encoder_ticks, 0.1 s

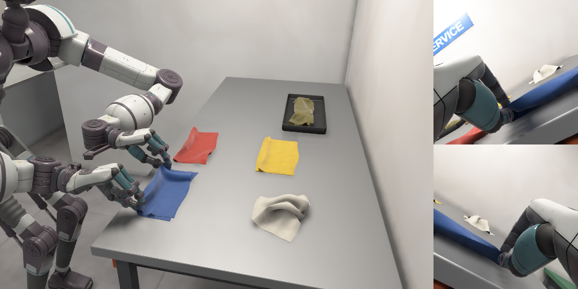R joints 93 78 -100 134 -37 -61 111, 651 -296 893, 73 3 -68, 68 2 73, 0, tips 22 49 152, 25 69 154, 9 55 83. L joints 93 24 -100 124 -27 -104 94, 645 -81 892, 74 1 -67, -67 -1 -74, 0, tips 22 -48 152, 25 -68 153, 9 -55 80. Torso joints 404. Base. Camera 1038 -983 1435, -22 87 -44, 97 24 0
3101,2932,909,3571,1631,1358,3313,0,22,49,152,25,69,154,9,55,83,3103,2318,907,3464,1745,860,3116,0,22,-48,152,25,-68,153,9,-55,80,404,0,0,2048

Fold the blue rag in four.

3103,2932,912,3571,1637,1360,3310,5,22,40,153,24,76,155,9,54,90,3105,2319,910,3465,1748,862,3114,5,22,-40,153,24,-77,155,8,-55,90,404,0,0,2048
